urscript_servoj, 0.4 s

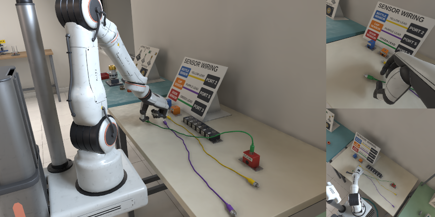R joints -46 -4 142 -78 7 111, 391 358 28, -7 31 -95, 97 23 0, 12, tips 25 42 155, 25 90 156, 9 62 105, -14 57 94, -30 55 85. Torso joints 464. Base. Camera -37 -745 529, 38 85 -35, 90 -43 -4
servoj([-0.7947, -0.0631, 2.4743, -1.3653, 0.1293, 1.9333])
rq_move(232)
set_thumb([0.025, 0.042, 0.155])
set_index([0.025, 0.090, 0.156])
set_middle([0.009, 0.062, 0.105])
set_ring([-0.014, 0.057, 0.094])
set_little([-0.030, 0.055, 0.085])
set_torso([0.464])
set_base([0.000, 0.000, 0.0000])

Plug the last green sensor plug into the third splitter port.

servoj([-0.7826, -0.0530, 2.4735, -1.4967, 0.0874, 2.0303])
set_thumb([0.024, 0.042, 0.155])
set_middle([0.008, 0.062, 0.105])
set_little([-0.030, 0.055, 0.084])
set_base([0.000, 0.000, 0.0001])
